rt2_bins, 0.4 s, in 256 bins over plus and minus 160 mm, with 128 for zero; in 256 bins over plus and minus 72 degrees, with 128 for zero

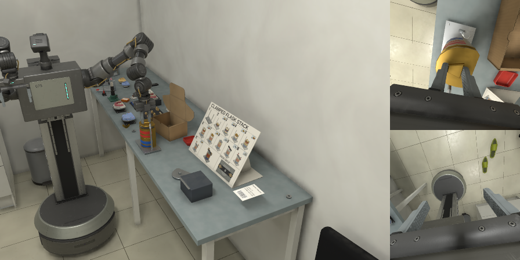R 342 -181 350, 0 0 -100, 0 -100 0, 110. L 474 430 166, 0 0 -100, -1 100 0, 29. Base. Camera 2198 -123 1039, -79 39 -46, 45 89 -1

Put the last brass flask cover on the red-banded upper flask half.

0 128 128 128 128 128 128 0 128 128 122 128 128 128 224 128 128 128
